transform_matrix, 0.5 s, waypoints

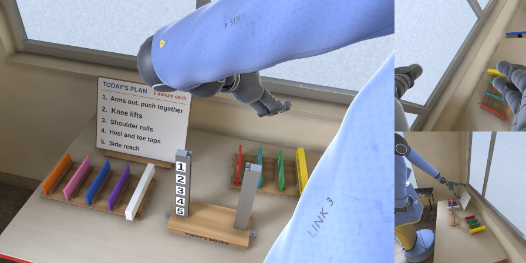R 723 -270 489, 77 -50 -39, -61 -44 -66, 118, tips 0 -73 177, 15 67 178, -15 67 178. Camera 19 -217 900, 75 13 -65, 20 -98 5
matrix: -0.154 -0.614 0.774 0.723 -0.748 -0.440 -0.497 -0.270 0.646 -0.656 -0.391 0.489; gripper: 0.118; thumb: 0.000 -0.073 0.177; index: 0.015 0.067 0.178; middle: -0.015 0.067 0.178

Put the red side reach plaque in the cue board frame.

matrix: -0.359 -0.704 0.613 0.757 -0.912 0.125 -0.392 -0.256 0.199 -0.699 -0.686 0.391; gripper: 0.083; thumb: 0.000 -0.058 0.177; index: 0.015 0.045 0.178; middle: -0.015 0.045 0.178
